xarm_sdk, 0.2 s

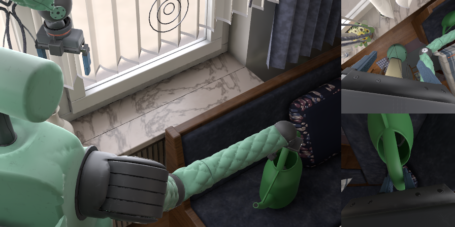R 877 -605 306, 50 -17 -85, 32 95 0, 26. L 483 59 930, 4 3 -100, 0 -100 -3, 110. Camera -540 -451 1851, 69 15 -71, 20 -98 -2
right.set_servo_cartesian([877.1, -605.3, 305.7, -180.0, 31.8, 161.2])
right.set_gripper_position(200)
left.set_servo_cartesian([483.5, 58.6, 930.1, -178.3, -2.5, -0.4])
left.set_gripper_position(850)

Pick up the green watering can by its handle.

right.set_servo_cartesian([869.2, -602.8, 314.5, -179.3, 32.0, 170.1])
right.set_gripper_position(120)
left.set_servo_cartesian([483.4, 58.2, 930.0, -178.3, -2.6, -0.4])
